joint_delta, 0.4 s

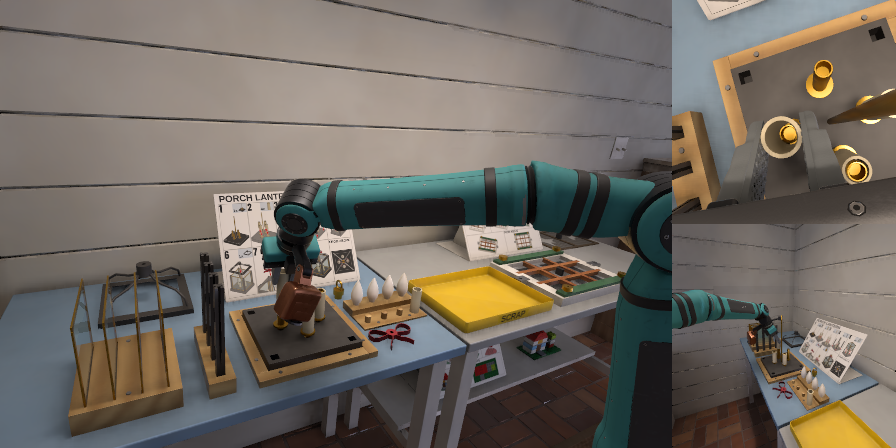R joints -29 4 98 -26 60 -121, 718 269 162, 47 -17 -87, -35 -94 0, 25. Base. Camera 78 728 555, 69 -65 -31, -67 -74 7

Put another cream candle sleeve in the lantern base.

R499512542483459527495 B500500500
